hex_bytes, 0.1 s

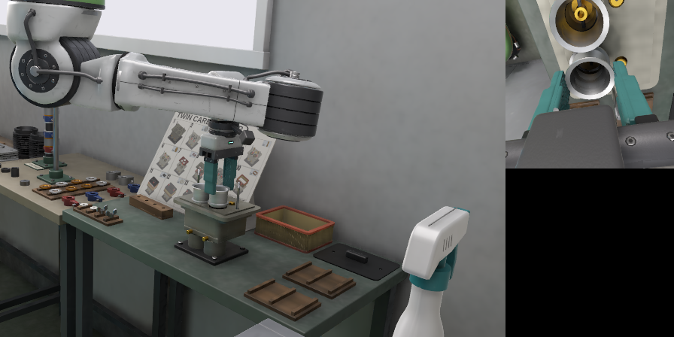R -49 333 1144, 0 100 0, 65 0 76, 49. Base. Camera 1306, 2 24 97, 100 -8 0

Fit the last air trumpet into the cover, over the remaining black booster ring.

80380081A800800800949800800800
